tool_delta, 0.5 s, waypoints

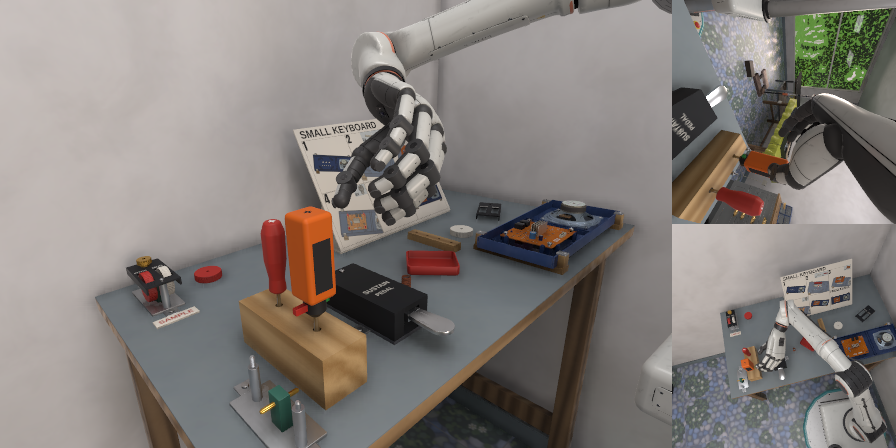R 33 144 499, -56 62 -55, 70 -1 -72, 58, tips 21 27 177, 30 106 178, 6 106 178, -18 107 173, -39 109 155. Camera 364, -1 33 94, 100 4 0

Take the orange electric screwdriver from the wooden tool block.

R477494522502498500501t500500500i500501500m500500500l501500500
